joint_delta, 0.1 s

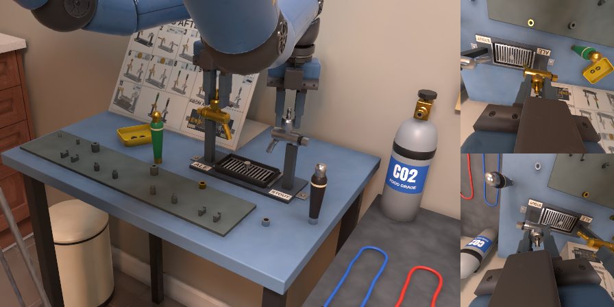R joints -13 39 56 0 -95 166, 641 -90 1001, 0 0 -100, -45 89 0, 25. L joints -14 39 55 0 -94 -166, 642 80 1002, 0 0 -100, -1 100 0, 25. Torso joints 831. Base. Camera -143 -435 1360, 76 46 -46, 54 -84 4

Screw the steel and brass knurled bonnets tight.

R500501499500500497511 L499501498499499502515 B500500500
